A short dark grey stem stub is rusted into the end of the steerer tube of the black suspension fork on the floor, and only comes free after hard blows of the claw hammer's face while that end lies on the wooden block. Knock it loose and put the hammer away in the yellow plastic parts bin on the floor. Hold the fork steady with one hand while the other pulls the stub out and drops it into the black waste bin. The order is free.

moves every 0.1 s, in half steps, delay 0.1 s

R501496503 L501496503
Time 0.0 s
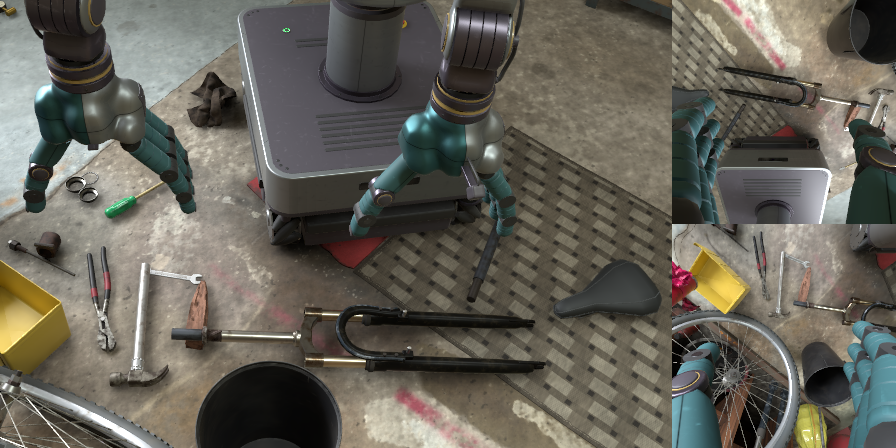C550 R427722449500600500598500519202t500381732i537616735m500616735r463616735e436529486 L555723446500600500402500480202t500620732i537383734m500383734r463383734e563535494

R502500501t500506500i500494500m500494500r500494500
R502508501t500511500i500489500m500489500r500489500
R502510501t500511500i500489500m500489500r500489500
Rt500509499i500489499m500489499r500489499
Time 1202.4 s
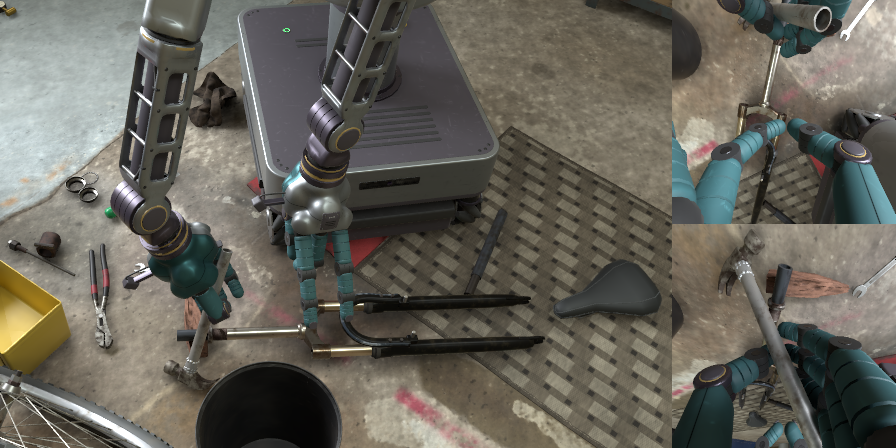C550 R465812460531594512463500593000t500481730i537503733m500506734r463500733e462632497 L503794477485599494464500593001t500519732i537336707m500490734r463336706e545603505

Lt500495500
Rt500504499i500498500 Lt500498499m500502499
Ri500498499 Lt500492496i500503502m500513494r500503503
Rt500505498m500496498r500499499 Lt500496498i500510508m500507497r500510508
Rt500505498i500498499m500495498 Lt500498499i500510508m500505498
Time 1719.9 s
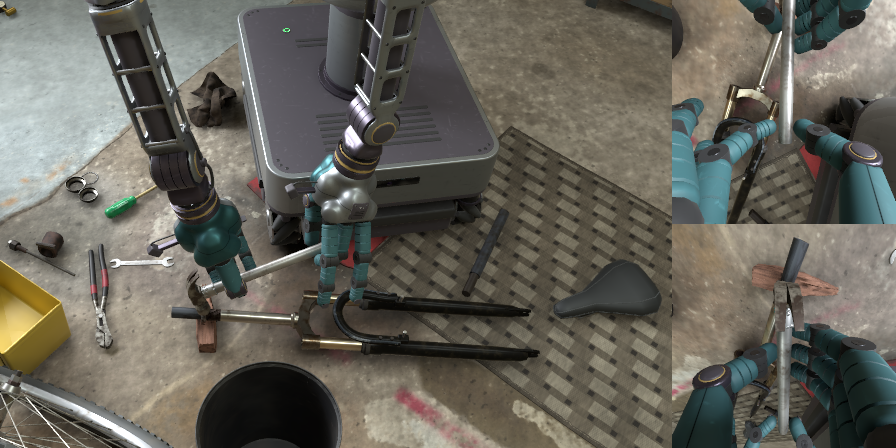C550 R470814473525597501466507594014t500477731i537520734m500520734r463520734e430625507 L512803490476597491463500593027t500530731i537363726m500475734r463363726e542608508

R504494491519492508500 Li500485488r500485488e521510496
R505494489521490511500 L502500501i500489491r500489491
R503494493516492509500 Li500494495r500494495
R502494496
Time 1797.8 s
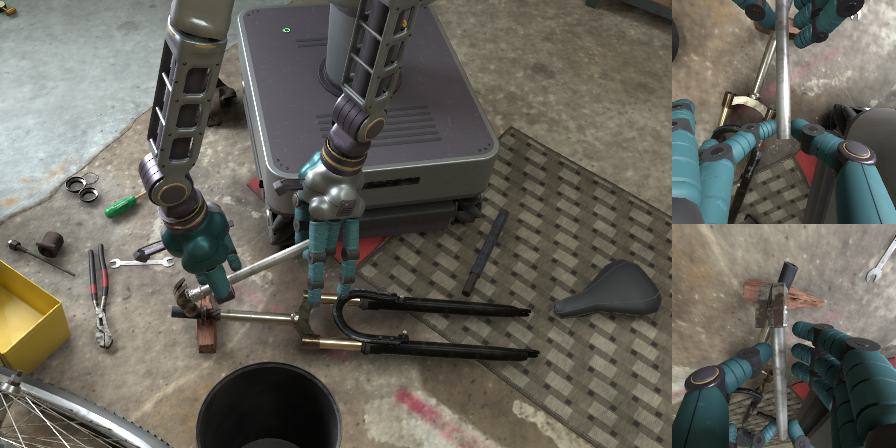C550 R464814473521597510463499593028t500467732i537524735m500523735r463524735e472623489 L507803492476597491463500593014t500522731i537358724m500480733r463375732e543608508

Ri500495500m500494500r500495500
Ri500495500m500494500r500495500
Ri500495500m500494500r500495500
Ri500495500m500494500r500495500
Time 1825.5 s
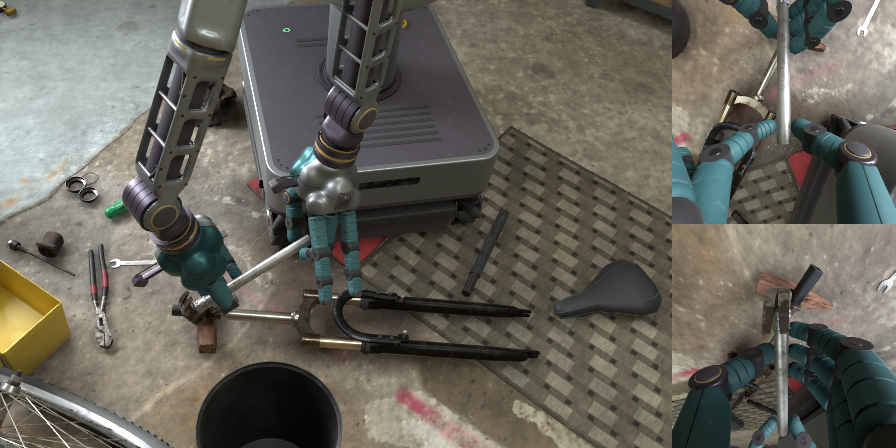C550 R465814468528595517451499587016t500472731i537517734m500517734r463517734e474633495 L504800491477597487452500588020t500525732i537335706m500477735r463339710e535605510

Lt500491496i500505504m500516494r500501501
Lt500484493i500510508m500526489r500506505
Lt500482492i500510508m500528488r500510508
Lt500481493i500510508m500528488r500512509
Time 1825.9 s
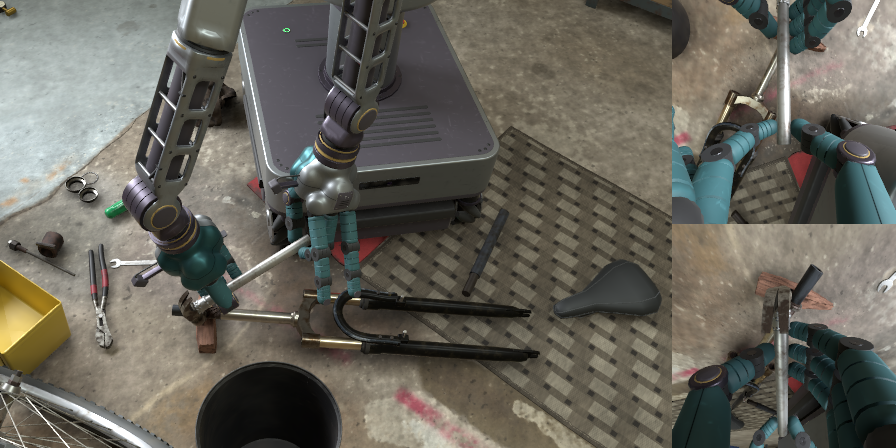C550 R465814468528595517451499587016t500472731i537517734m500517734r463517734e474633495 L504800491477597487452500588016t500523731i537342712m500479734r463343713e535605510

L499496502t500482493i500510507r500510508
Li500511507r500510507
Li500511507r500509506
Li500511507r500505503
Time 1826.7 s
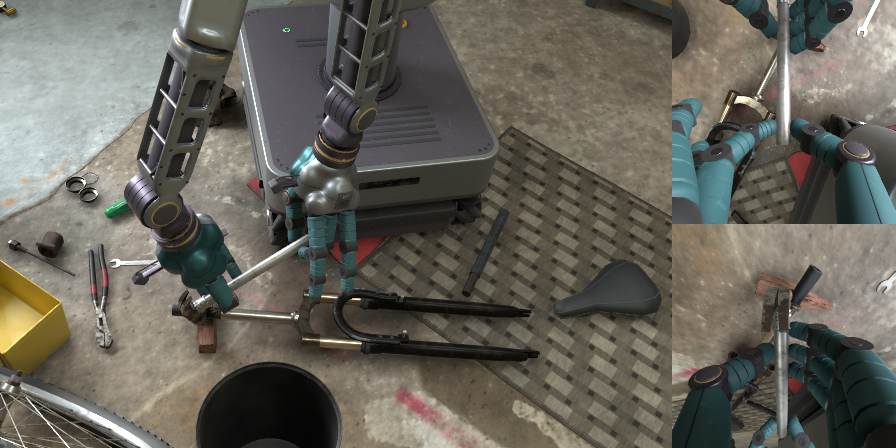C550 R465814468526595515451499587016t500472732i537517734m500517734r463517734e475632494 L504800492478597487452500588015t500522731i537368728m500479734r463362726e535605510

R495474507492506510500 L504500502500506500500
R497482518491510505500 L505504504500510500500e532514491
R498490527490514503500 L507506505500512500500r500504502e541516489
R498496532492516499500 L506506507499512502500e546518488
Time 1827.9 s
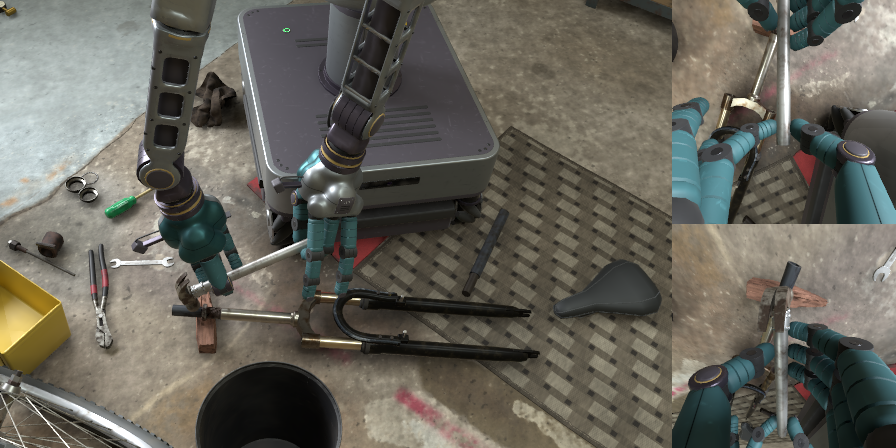C550 R463813474525597501465508593016t500472732i537517734m500517734r463516734e466621488 L506803493476597490463500593015t500522731i537375732m500479734r463375732e546609507

R502486501498500504500
R500480500497500507500
R501470498493500512500 L497498501
R501462498491500516500e483448478
R504460502491500516500e504452476
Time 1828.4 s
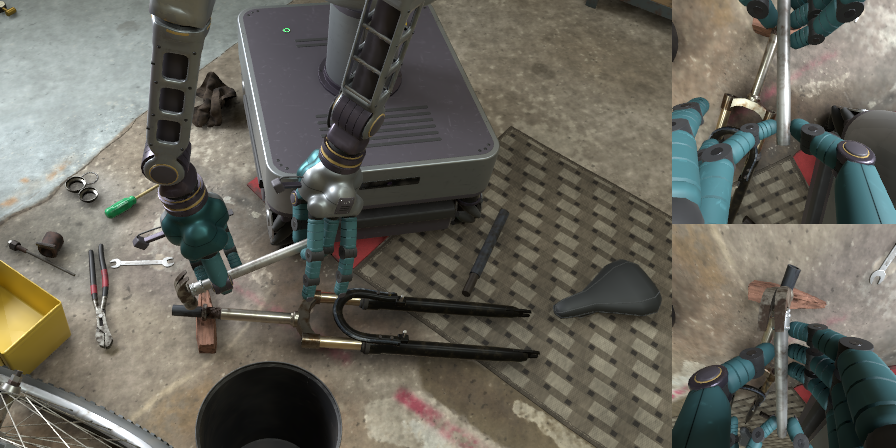C550 R463811474520598499464508593016t500472732i537517734m500517734r463516734e465616486 L505803493476597490463500593015t500522731i537375732m500479734r463375732e546609507

R505464504494500515500e534466475
R507470509497500514500 L497496501
R505470509497500514500 L497496501
R503464508494500515500e615486482
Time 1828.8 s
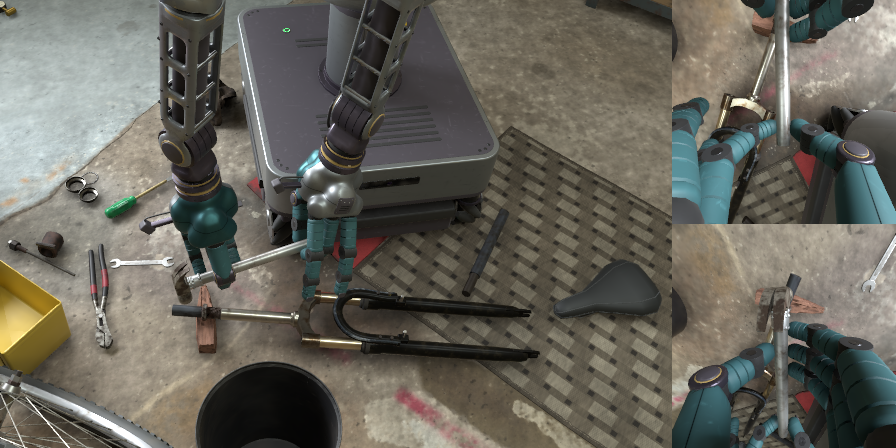C550 R463805474509599494464509593016t500472732i537516734m500517734r463517734e471608481 L505803493476597490463500593015t500522731i537375732m500479734r463375732e546609507

R504458506492500520500e641486489
R505458504491500522500e650490499
R505464504494500521500e644500512 L496496498
R502472501495498517500e612506516 L496496498500500500500
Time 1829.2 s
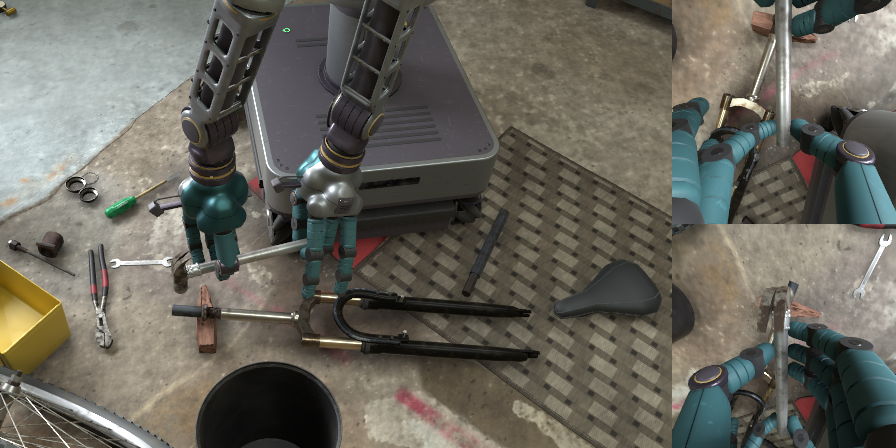C550 R463799474498599488463510592016t500472732i537516734m500517734r463517734e496606479 L505803493476597491463500593014t500522731i537375732m500480734r463375732e546609507

R501478498495498511500
R500486500497500507500
hold
L499496502
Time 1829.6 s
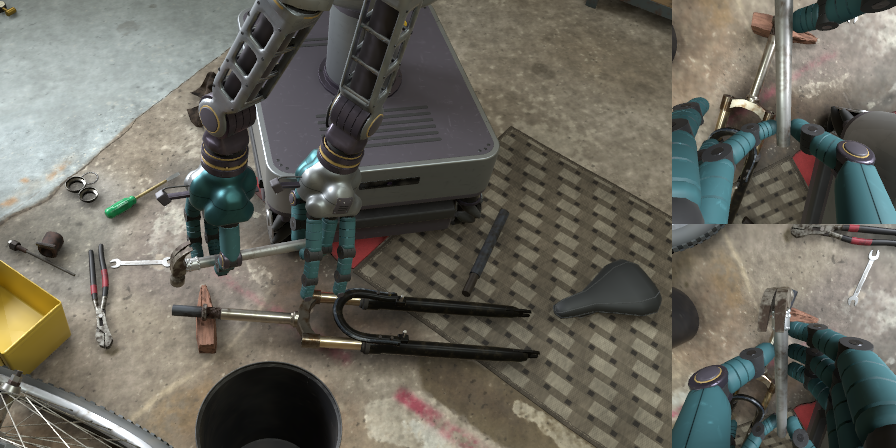C550 R463796474491599486462510592016t500472732i537517734m500516734r463516734e511606481 L505803493476597491463500593014t500522731i537375732m500480734r463375732e545609507

R499492502
hold
hold
hold
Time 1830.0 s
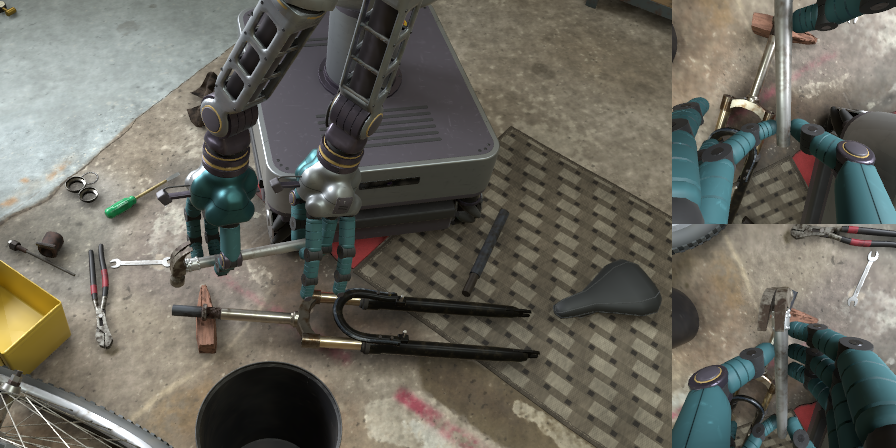C550 R463796474490599486462510592016t500472732i537516734m500516734r463516734e512606481 L505803493476597490463500593014t500522731i537375732m500480734r463375732e545609507

L500498500
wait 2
R500496500500500500500
Rm500492497r500492497
hold
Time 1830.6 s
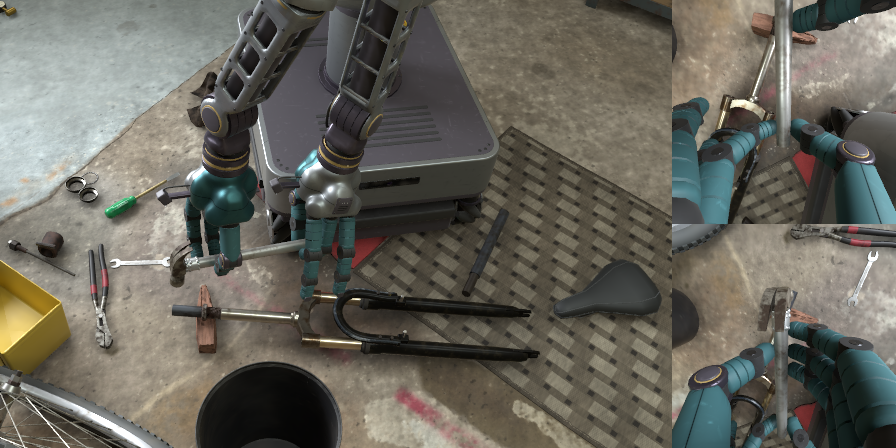C550 R463796474491599486462510592016t500472732i537517734m500516734r463516734e511606481 L505803493476597491463500593014t500522731i537375732m500480734r463375732e545609507

hold
hold
Rt500510497i500495498m500495499r500496499
Rt500501500i500499500m500499500r500499500
Rt500499500i500501500m500501500r500501500
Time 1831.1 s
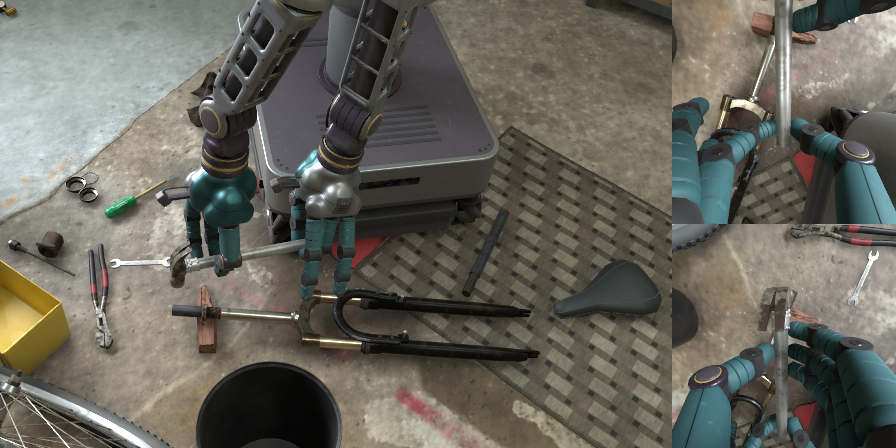C550 R463796474491599486462509592017t500472732i537517734m500517734r463516734e510606481 L505803493476597491463500593014t500522731i537375732m500480734r463375732e545609507

Rt500499500i500502500m500502500r500502500
Rt500496500i500506500m500506500r500505500
Rt500492500i500513500m500513500r500513500
Rt500494500r500512500
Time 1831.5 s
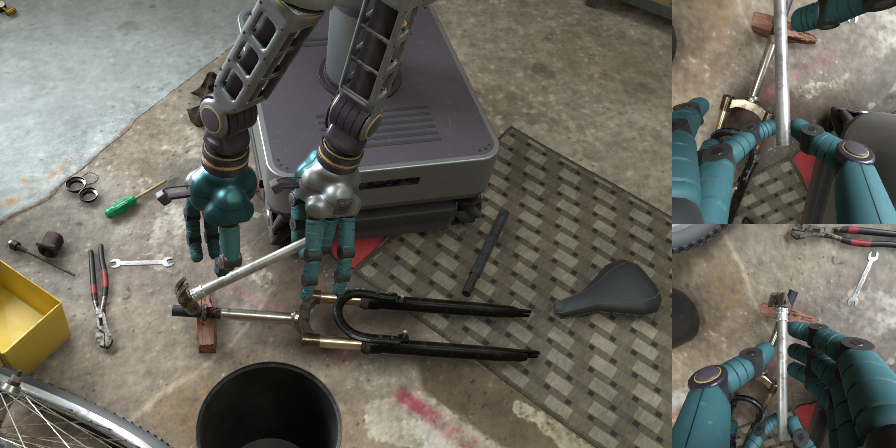C550 R463795474491599486462510592020t500470732i537519734m500519734r463518734e511606481 L505803493476597491463500593013t500522731i537375732m500480734r463375732e545609507

Rt500497499
Rt500501499
Rt500502500
Ri500501500m500501500
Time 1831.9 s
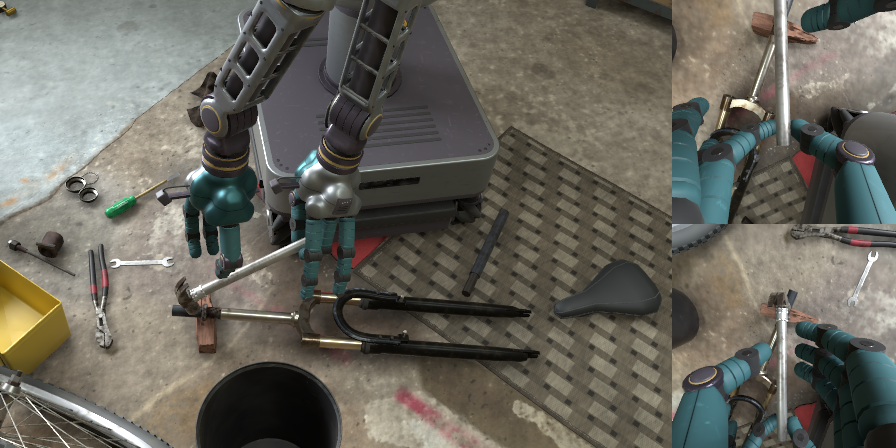C550 R463795474490599486462510592036t500466732i537530734m500530734r463530734e511606481 L505803493476597491463500593013t500522731i537375732m500480734r463375732e545609507

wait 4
R501496503
R501498503
hold
hold
hold
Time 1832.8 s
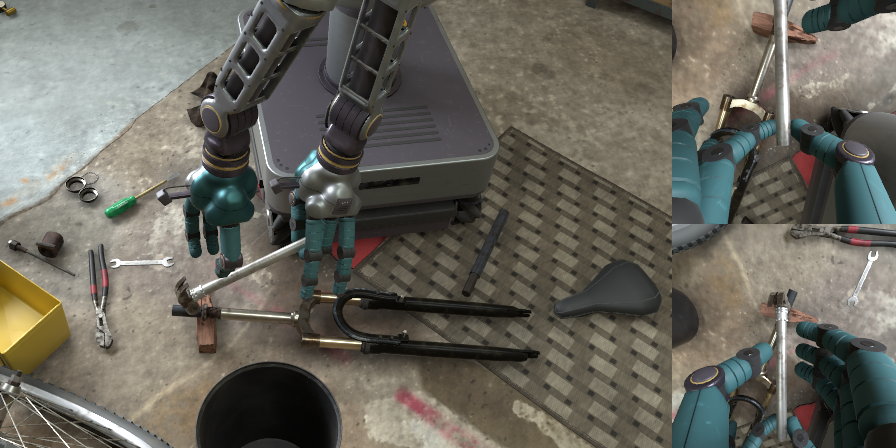C550 R463796474490599486462510592036t500467732i537531734m500531734r463530734e511607481 L505803493476597491463500593013t500522731i537375732m500480734r463375732e545609507

R502502501502500496500t500501500i500499500m500499500r500499500
R504510500506500492500
R503522499510500487500e388498484
R502528496514500482500e351500489
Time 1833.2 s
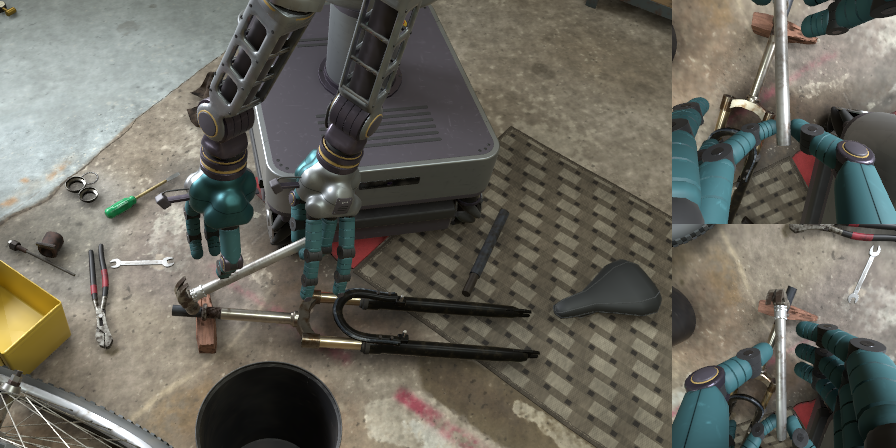C550 R463798474494599488462509592035t500467732i537530734m500530734r463530734e506606480 L505803493476597491463500593013t500522731i537375732m500480734r463375732e545609507

R501528498515500480500e334504499
R500518496511500483500e341502508
R493512491505500487500e364506516
R491512485501500487500e430518517
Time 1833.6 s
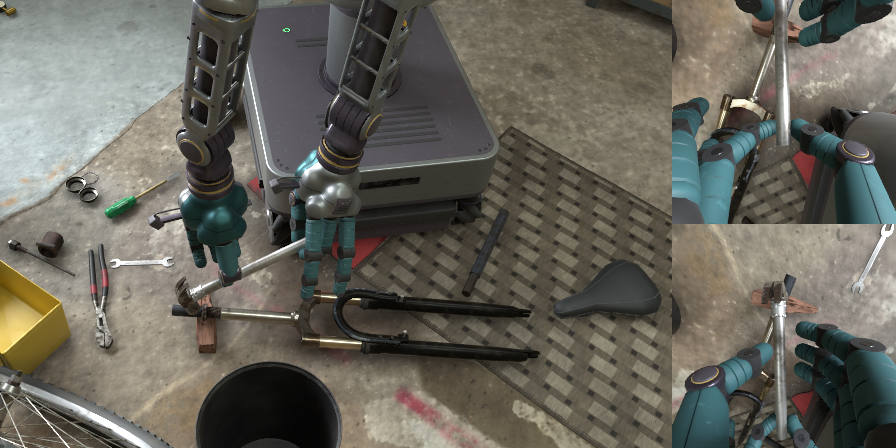C550 R464804475504600498463504593034t500468732i537530734m500530734r463529734e481607479 L505803493476597491463500593013t500522731i537375732m500480734r463375732e545609507

R493512491503500488500e495532513
R501518503511502485500e527548518
R499528502513502484500
R495528502512500486500
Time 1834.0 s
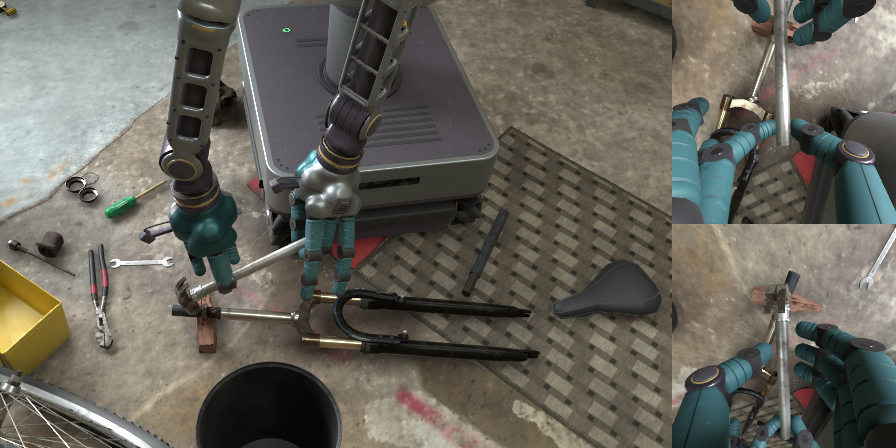C550 R463808473513599503464502593034t500468732i537530734m500530734r463529734e475612482 L505803493476597491463500593013t500522731i537375732m500480734r463375732e545609507

R497524501509500489500
R500514500505500493500
R502506501502500496500
R502500501
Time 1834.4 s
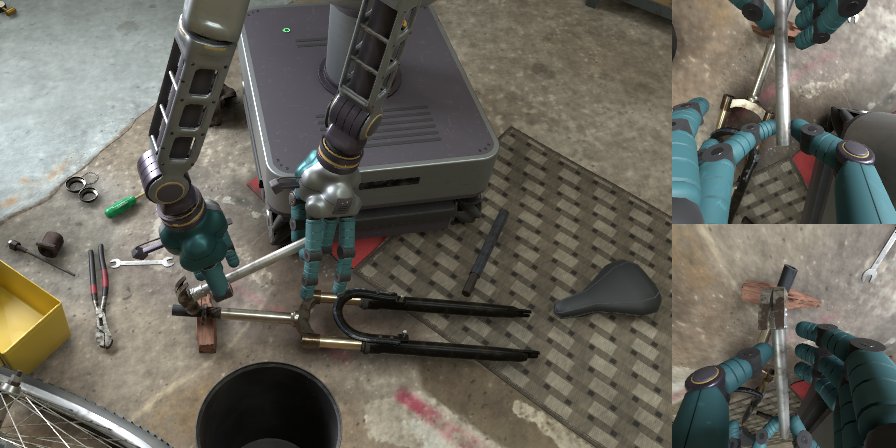C550 R463813473521597510463498593034t500468732i537530734m500530734r463529734e477624488 L505803493476597491463500593013t500522731i537375732m500480734r463375732e545609507

hold
hold
R500496500
Ri500496500m500496500r500496500
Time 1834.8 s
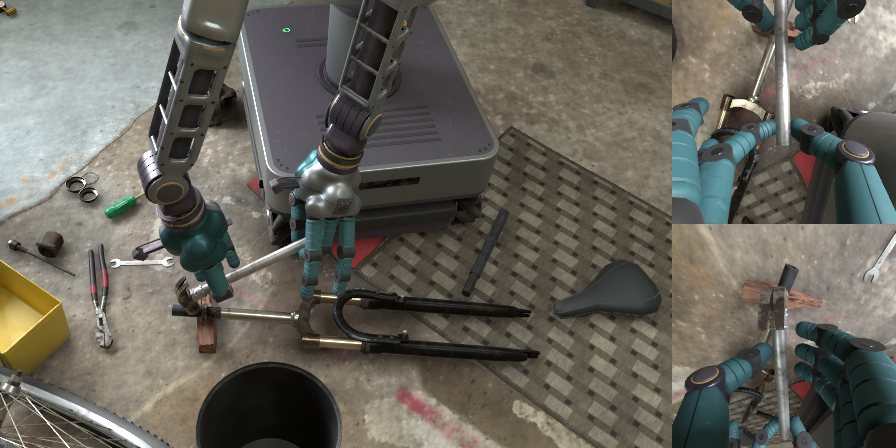C550 R463813473521597509463499593034t500467732i537530734m500530734r463529734e477624488 L505803493476597491463500593013t500522731i537375732m500480734r463375732e545609507

hold
Ri500495500m500496500r500496500
Ri500495500m500496500r500496500
Ri500496500m500496500r500496500
Ri500495500m500496500r500496500
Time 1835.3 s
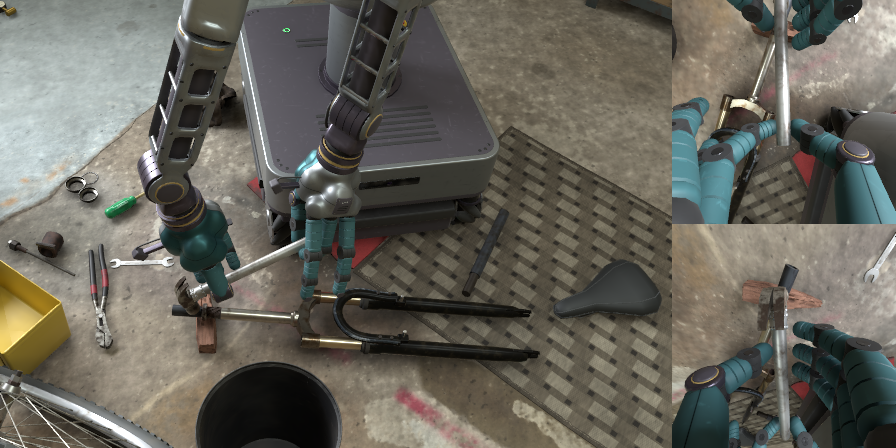C550 R463813473521597509463499593030t500467732i537525734m500525734r463525734e477624488 L505803493476597491463500593013t500522731i537375732m500480734r463375732e545609507

Ri500495500m500496500r500496500
Rm500496500r500496500
Ri500495500m500496500r500496500
Ri500495500m500496500r500495500
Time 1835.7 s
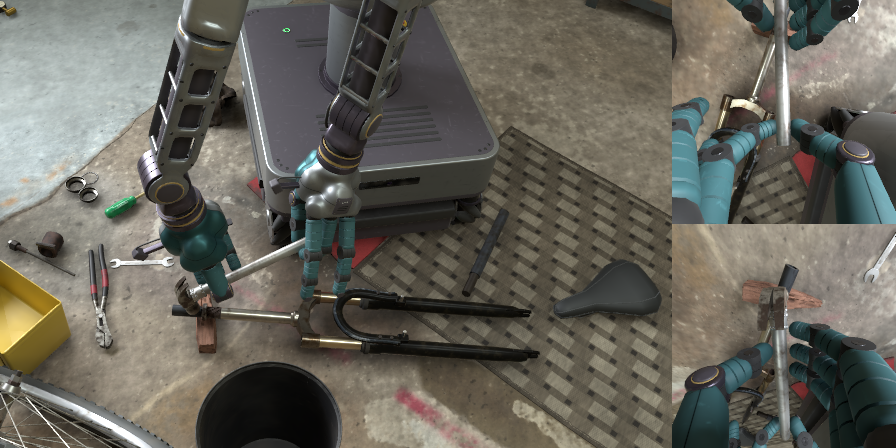C550 R463813473521597509463499593025t500467732i537519734m500521734r463520734e477624488 L505803493476597491463500593013t500522731i537375732m500480734r463375732e545609507

Ri500495500m500496500r500495500
Ri500495500m500496500r500495500
Ri500495500m500496500r500501500
Ri500499500m500496500
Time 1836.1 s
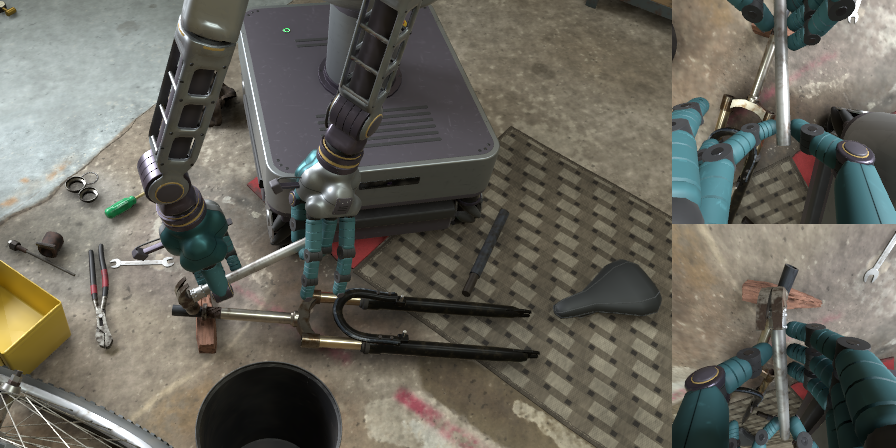C550 R463813473521597509463499593020t500467732i537514735m500516734r463516735e477624488 L505803493476597491463500593013t500521731i537375732m500480734r463375732e545609507

Ri500501500m500499500
Rt500507498i500497499m500498499r500495499
Rt500514495i500492497m500495497r500491497
Rt500520493i500488495m500491496r500488496
Rm500491496
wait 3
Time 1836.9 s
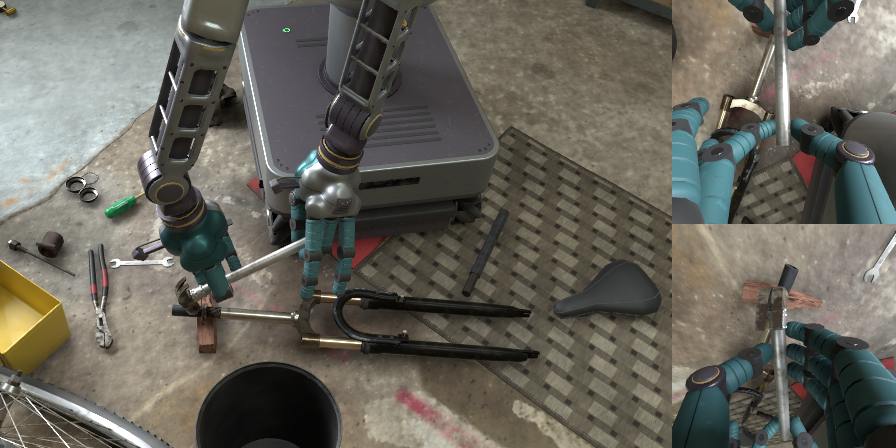C550 R463813473521597509463499593017t500469731i537512734m500514734r463515734e477624488 L505803493476597491463500593013t500521731i537375732m500480734r463375732e545609507

hold
R500494500
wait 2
Rt500512496i500493497m500494498r500493498
Rt500503499i500498499m500499499r500498499
Rt500499500i500501500m500501500r500501500
R500494500t500498500i500501500m500502500r500501500
Rt500498500i500502500m500502500r500502500
Rt500498500i500502500m500502500r500502500
Rt500497500i500503500m500503500r500503500
Rt500498500
Rt500501500i500503500m500503500r500503500
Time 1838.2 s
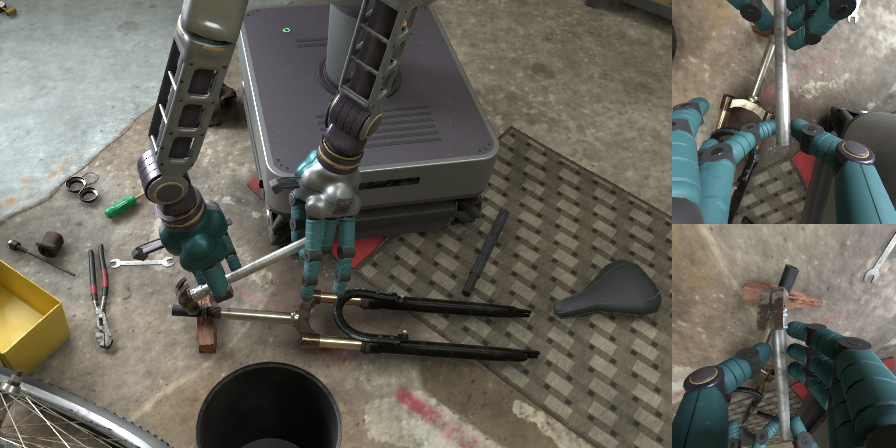C550 R463813473521597509463499593025t500465732i537517735m500518734r463519735e477624488 L505803493476597491463500593013t500522731i537375732m500480734r463375732e545609507

Ri500508500m500508500r500507500
Rt500504500i500509500
R500498500t500504500
Ri500494500m500496500r500494500
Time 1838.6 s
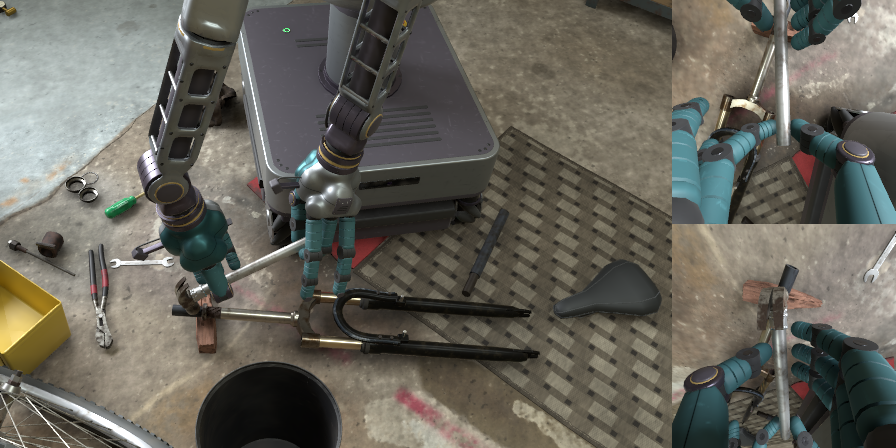C550 R463813473521597509463499593030t500467732i537524735m500525734r463525735e477624488 L505803493476597491463500593013t500522731i537375732m500480734r463375732e545609507

R501498503t500505500i500494500m500496500r500494500
Rt500500501m500496500
Rt500499500i500494499m500496500r500494499
R500496500i500494500m500496501r500494500
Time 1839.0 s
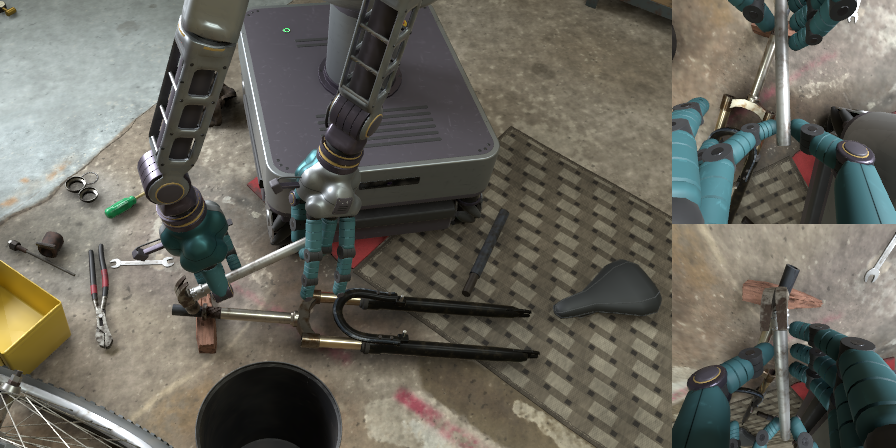C550 R463813473521597509463499593024t500469732i537519735m500522734r463520735e477624489 L505803493476597491463500593013t500522731i537375732m500480734r463375732e545609507

Rm500496500
Ri500495500m500495500r500501500
Ri500494500m500494500
Ri500499500
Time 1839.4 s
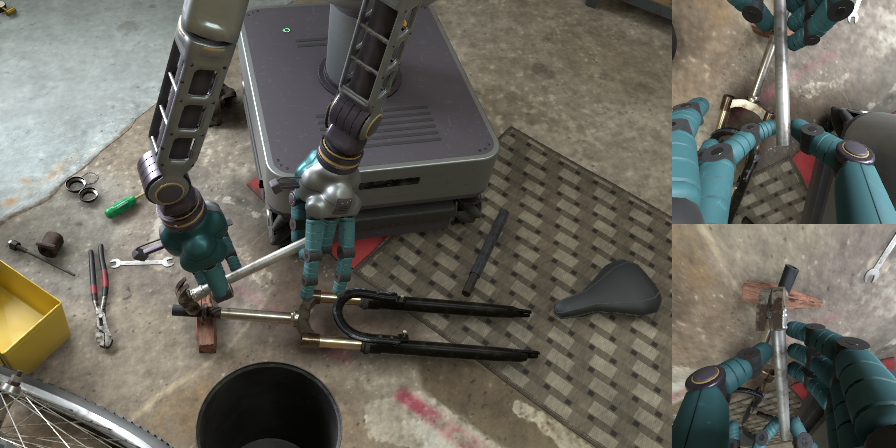C550 R463813473521597509463499593021t500467732i537514735m500517735r463517735e477624489 L505803493476597491463500593013t500521731i537375732m500480734r463375732e545609507

Ri500500499m500495500
Rt500506498i500496498m500498499r500497499
Rt500513496i500491497m500495497r500493498
Rt500520493i500488496m500491496r500490497
Rt500520493m500490496r500491497
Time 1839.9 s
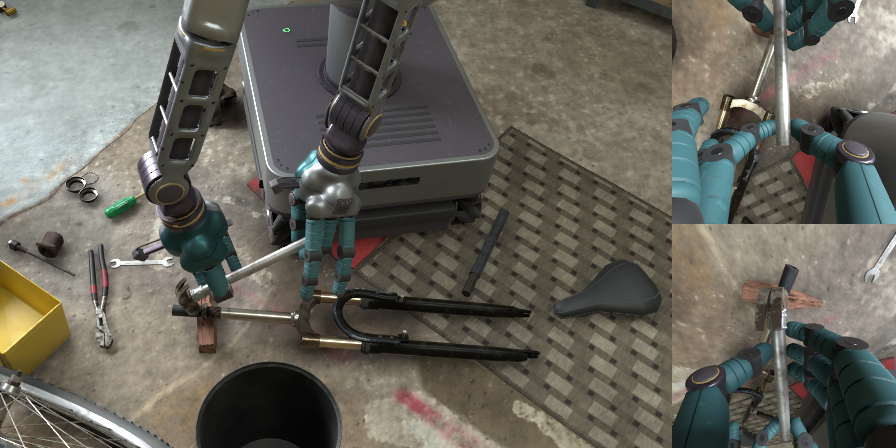C550 R463813473521597510464499593017t500469732i537512735m500514735r463516734e477624489 L505803493476597491463500593013t500521731i537375732m500480734r463375732e545609507

Ri500488495m500490496
Rr500491497
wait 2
Lt500489496m500518493
Lt500498499m500504498
Lt500501500m500499500
Lt500502500m500499500
Lt500502500m500499500
Lt500502500m500498500
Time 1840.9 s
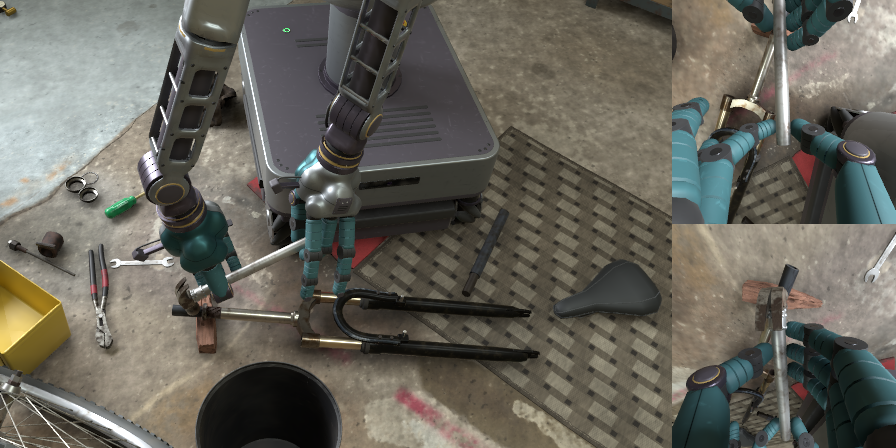C550 R463813473521597510464499593016t500470732i537512735m500514735r463515734e477625489 L505803493476597491463500593018t500524731i537375732m500478734r463375732e545609507

Lt500506500i500489494m500495500r500489494
Li500478488m500495500r500478488
Li500470481r500478487
Li500476484r500479486
Li500482487r500482487
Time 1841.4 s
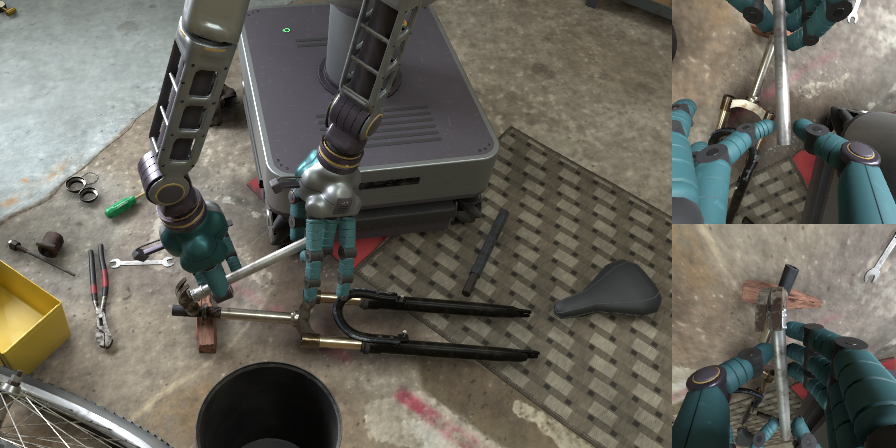C550 R463813473521597510463499593016t500470732i537512735m500514735r463516734e477625489 L505803493476597491463500593028t500529731i537356722m500473734r463357722e545609507

Li500489492
Li500494495r500490493
Li500498498r500495496
Li500498498
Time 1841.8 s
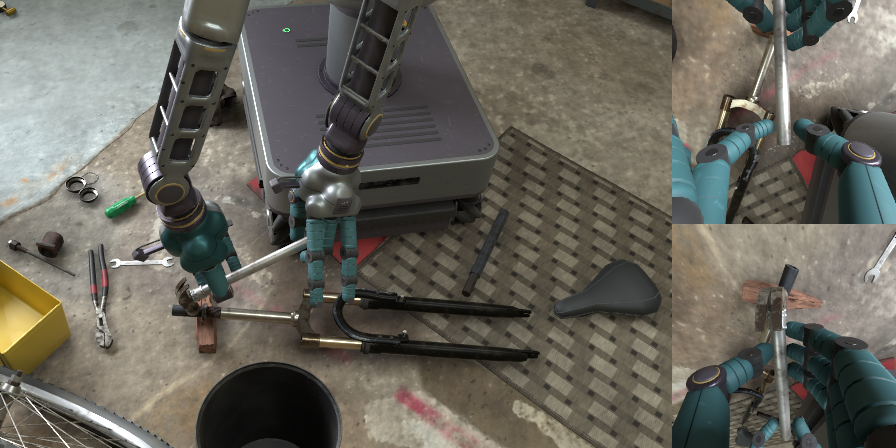C550 R463813473521597510463499593016t500469732i537512735m500514735r463516734e477625489 L505803493476597491463500593029t500530731i537338708m500472734r463339710e545609507

Li500496496
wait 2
L500494500i500495495
L498490499i500496497
Lt500496500m500504500
hold
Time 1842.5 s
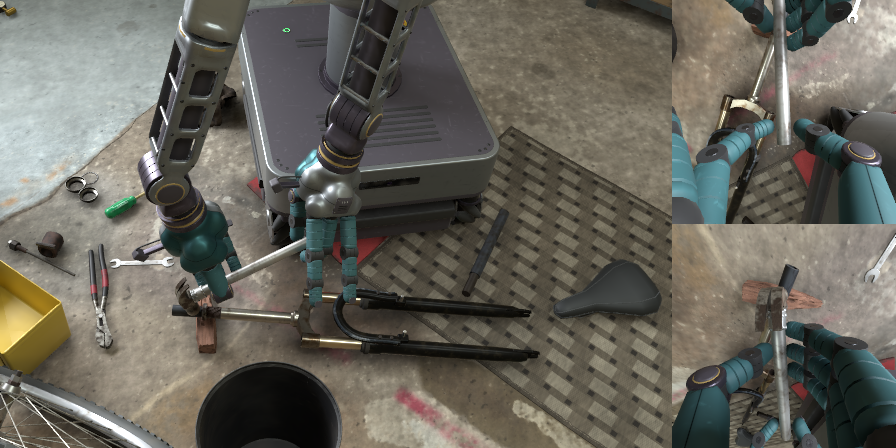C550 R463813473521597510463499593016t500470732i537512735m500514735r463516734e477625489 L504802493476597491463500593029t500530731i537339709m500472734r463336707e545609507

Lm500504500
Lt500496500m500504500
Lt500496500m500504500
Lm500504500
Lt500497499i500502501m500506498r500501501
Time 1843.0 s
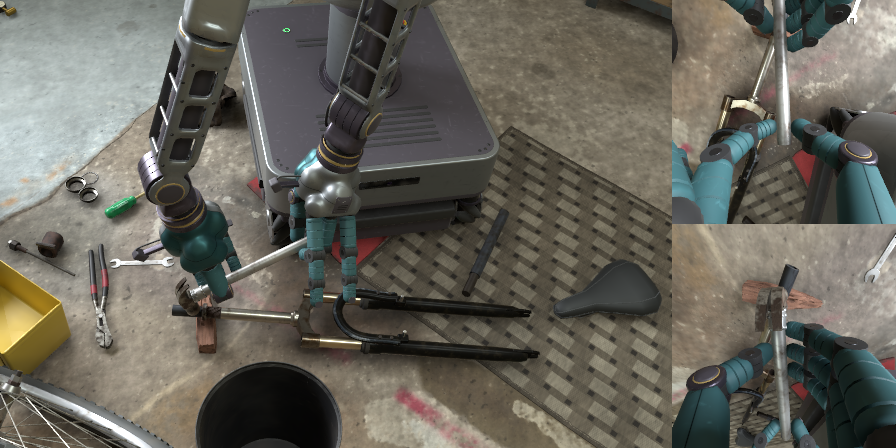C550 R463813473521597510463499593016t500469732i537512735m500514735r463516734e477625489 L504802493476597491463500593019t500525732i537336706m500477735r463336707e545608507

Lt500490496i500509508m500517493r500506505
Lt500484493i500510508m500527488r500510508
Lt500483493i500510508m500527488r500510508
Lt500482493i500510508m500527488r500510508
Lt500483493i500510507r500510507
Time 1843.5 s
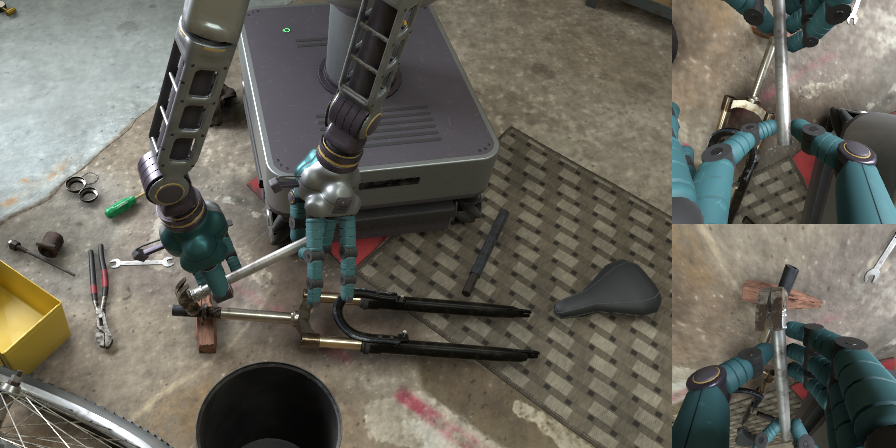C550 R463813473521597510463499593016t500470732i537512735m500514735r463516734e477625489 L504802493476597491463500593015t500523731i537346715m500479734r463345714e545608507

Li500511507r500511507
Li500511507r500511507
Li500511506r500511507
Li500511506r500511506
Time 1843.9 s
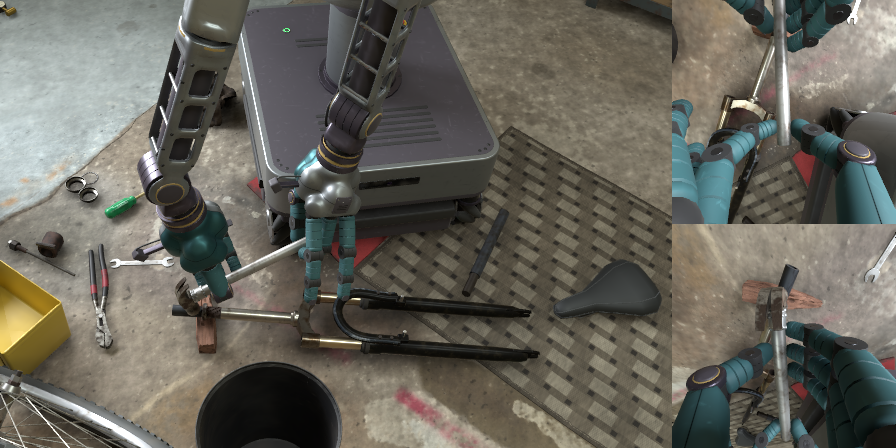C550 R463813473521597510463499593016t500470732i537512735m500514735r463516734e477625489 L504802493476597491463500593015t500523731i537358723m500479734r463357723e545608507

Li500511506r500511506
L502494501i500511505r500508504
Ri500489496r500490496 Lr500508504
hold
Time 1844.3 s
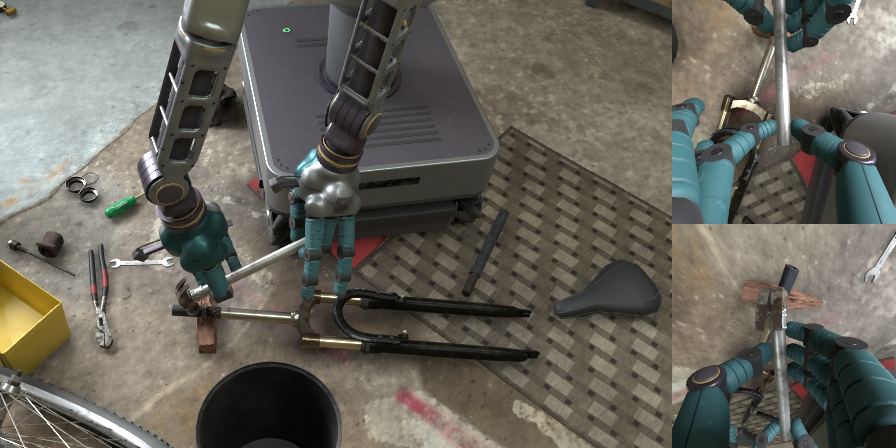C550 R463813473521597510463499593016t500470732i537512735m500514735r463516734e477625489 L504802493476597491463500593015t500523731i537371730m500479734r463370730e545608507

hold
R497490501497500503500 L501496503
R497482501495500507500 L500496504e489502506
R497470501493500512500 L500496506
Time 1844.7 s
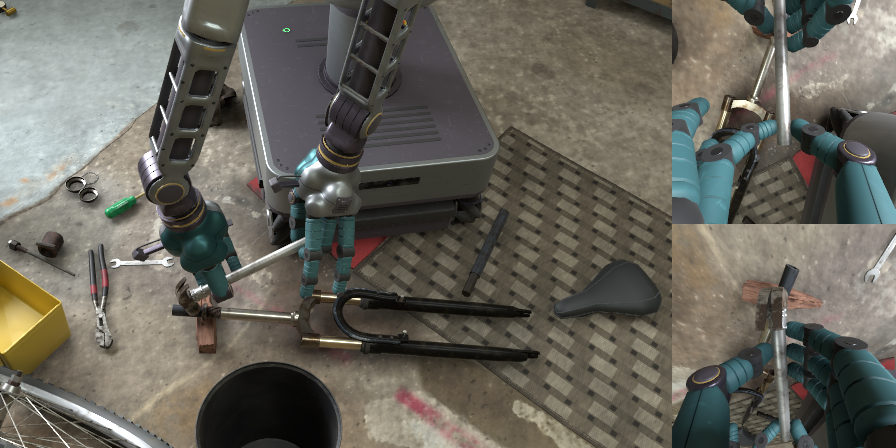C550 R463813473521597509463499593016t500469732i537512735m500514735r463515734e477624488 L504802493476597491463500593015t500523731i537376732m500479734r463375732e545608507

R496460500491500518500 L500496506
R497458501492500519500 L500496504
R498456504493500517500e498450473 L500496506
R498460504494500515500e504458480 L500496506
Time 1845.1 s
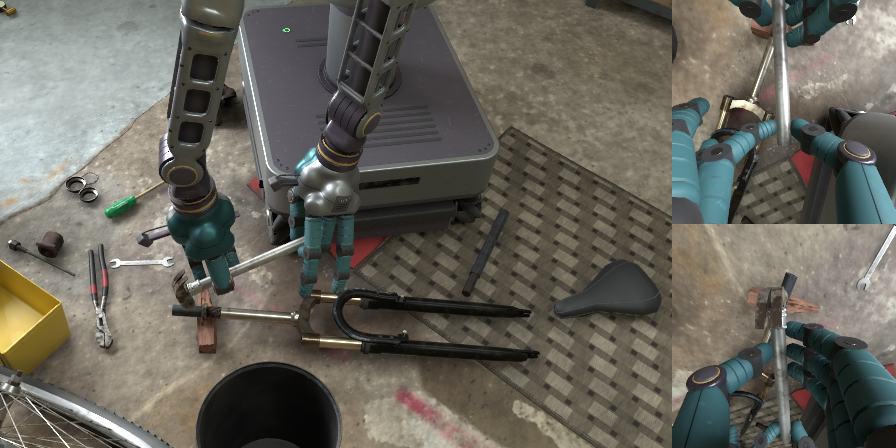C550 R462808473510599503463501593016t500469732i537512735m500514735r463515734e477613483 L504802493476597491463500593015t500523731i537376732m500479734r463375732e543608508

R503464510495500513500e533472483 L500496506
R504466510495500513500e571484486 L501498507
R505468513497500514500e588492491 L501498507
R502470512497500514500e596496498
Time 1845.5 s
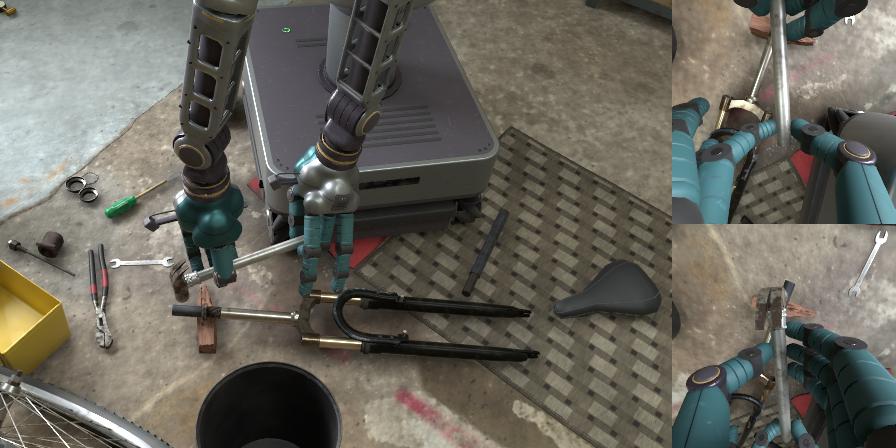C550 R462802474501600498463502593016t500469732i537512735m500514735r463515734e484606479 L504802494476597491463500593015t500522731i537376732m500480733r463375732e542607508

R503472510497500514500e601506507 L498496504
R501470507494500515500e607508513
R502472505495500513500e585504513
R501478503496500509500e551500508 L501498503
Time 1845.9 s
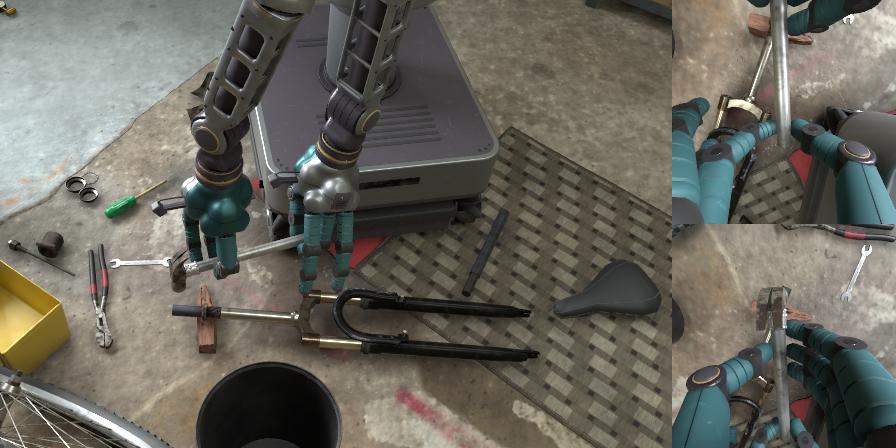C550 R462798475492600495463502593016t500469732i537512735m500514735r463515734e505606480 L504802495476597491463500593014t500522731i537376732m500480733r463375732e541607508

R499488502498500506500e518502503
R499492502 L501498503
hold
hold
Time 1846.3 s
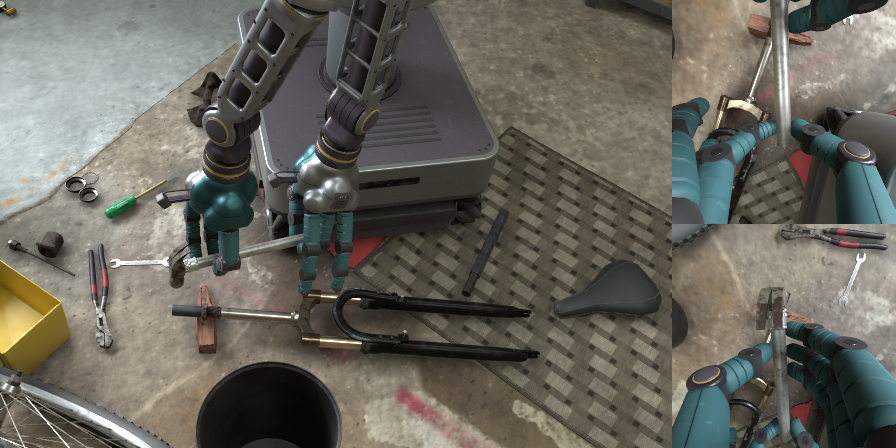C550 R462796475488599493463502593016t500469732i537512735m500514735r463515734e512606481 L503802495476597490463500593014t500522731i537376732m500480733r463375732e541607508

hold
R500496500t500511496i500493497m500494497r500494497
Rt500502500i500499500m500499500r500499500
Rt500499500i500501500m500501500r500501500
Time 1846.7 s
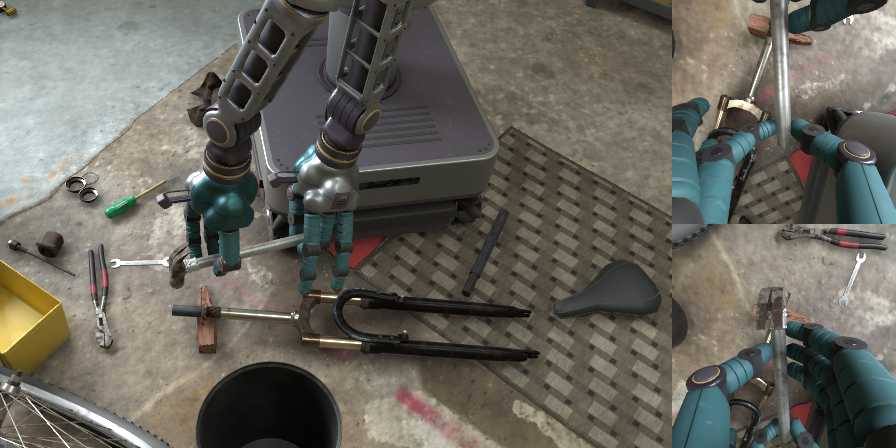C550 R462796475488599493463502593017t500469732i537512736m500514735r463515734e512606481 L504802495476597491463500593014t500522731i537376732m500480733r463375732e541607508

Rt500499500i500501500m500502500r500502500
Rt500498499i500502499m500502499r500502499
Rt500493500i500510499m500511500r500511500
Rt500492500i500516499m500515500r500514501
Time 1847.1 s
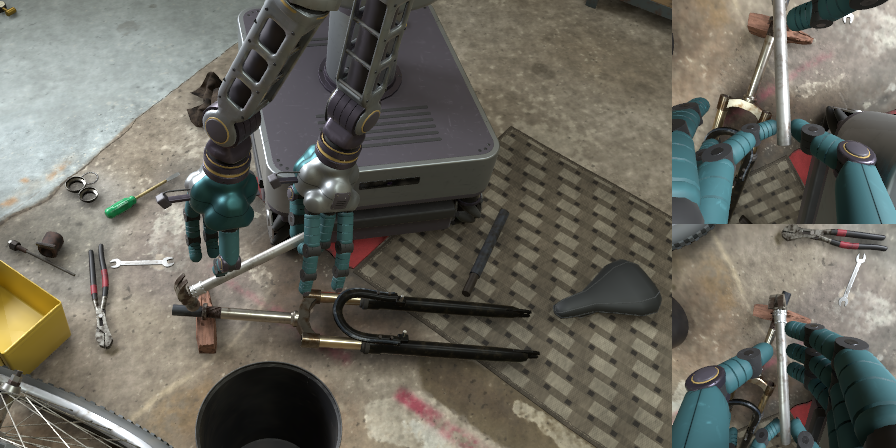C550 R462796475488599493463502593021t500467732i537514735m500516734r463517734e513606481 L504802495476597491463500593013t500522730i537376732m500480733r463375732e541608508

Rt500495500i500516500r500512501
Rt500499500i500510500
Rt500503500
Rt500504500
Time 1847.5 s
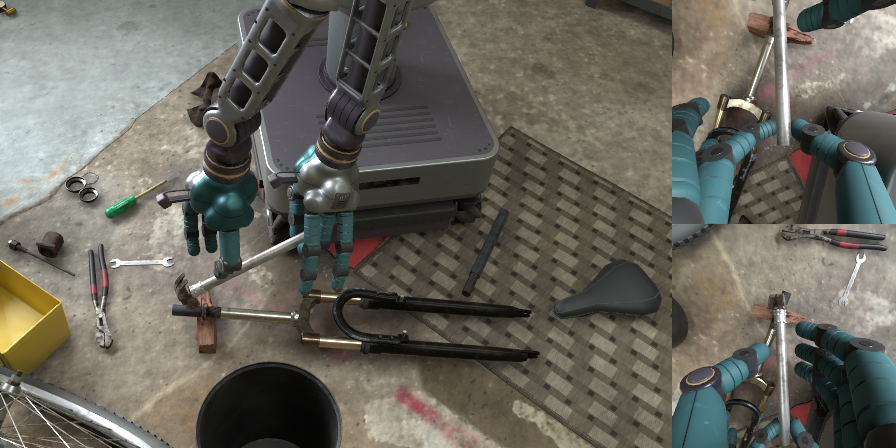C550 R462796475488599493463502593040t500462732i537530735m500530735r463530735e513606481 L504802495476597491463500593013t500522730i537376732m500480733r463375732e541608508

Rt500505500
Rt500503500
hold
hold
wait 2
